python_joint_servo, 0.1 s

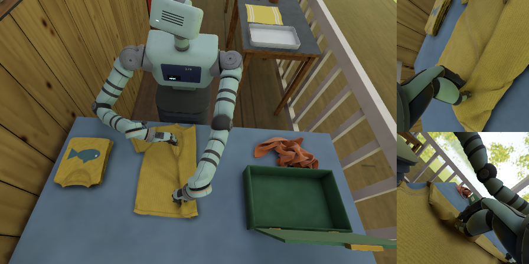R joints 41 42 -33 117 107 -66 -21, 411 -20 838, 0 44 -90, -1 90 44, 0, tips 14 37 103, 19 48 105, 4 45 104. L joints 84 10 -11 33 77 -102 -47, 680 57 827, 19 21 -96, 6 97 22, 0, tips 14 -35 103, 18 -48 105, 3 -48 104. Torso joints 169. Base. Camera 875 85 1697, -53 2 -85, -5 100 5
right.servo_j([0.715, 0.729, -0.582, 2.041, 1.865, -1.150, -0.361])
right.gripper.move(0.000)
right.move_thumb(0.014, 0.037, 0.103)
right.move_index(0.019, 0.048, 0.105)
right.move_middle(0.004, 0.045, 0.104)
left.servo_j([1.459, 0.179, -0.185, 0.578, 1.347, -1.775, -0.814])
left.gripper.move(0.000)
left.move_thumb(0.014, -0.035, 0.103)
left.move_index(0.018, -0.048, 0.105)
left.move_middle(0.003, -0.048, 0.104)
torso.move(0.169)
base.move(0.000, 0.000, 0.000)

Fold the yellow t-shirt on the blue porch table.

right.servo_j([0.707, 0.733, -0.580, 2.039, 1.870, -1.151, -0.371])
right.move_thumb(0.015, 0.049, 0.097)
right.move_index(0.017, 0.037, 0.101)
right.move_middle(0.004, 0.042, 0.102)
left.servo_j([1.465, 0.176, -0.186, 0.561, 1.343, -1.764, -0.818])
left.gripper.move(0.001)
left.move_thumb(0.015, -0.049, 0.097)
left.move_index(0.017, -0.036, 0.100)
left.move_middle(0.004, -0.044, 0.102)
